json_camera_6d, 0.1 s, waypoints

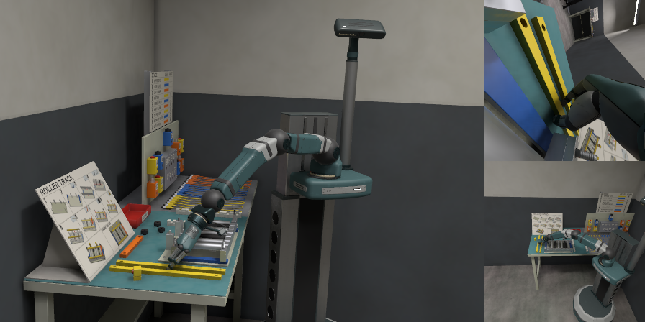R -215 318 1533, -58 79 19, -12 15 -98, 12, tips 14 28 124, 15 66 125, 6 43 74. Base. Camera 628, 4 -98 -19
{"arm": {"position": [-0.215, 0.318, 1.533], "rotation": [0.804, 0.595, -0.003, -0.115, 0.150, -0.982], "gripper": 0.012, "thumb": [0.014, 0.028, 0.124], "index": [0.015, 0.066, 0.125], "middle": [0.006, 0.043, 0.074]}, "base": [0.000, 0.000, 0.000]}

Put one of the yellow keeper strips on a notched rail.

{"arm": {"position": [-0.215, 0.322, 1.534], "rotation": [0.804, 0.595, -0.003, -0.119, 0.155, -0.981], "gripper": 0.000, "thumb": [0.015, 0.032, 0.124], "index": [0.015, 0.063, 0.125], "middle": [0.006, 0.043, 0.074]}, "base": [0.000, 0.000, -0.001]}
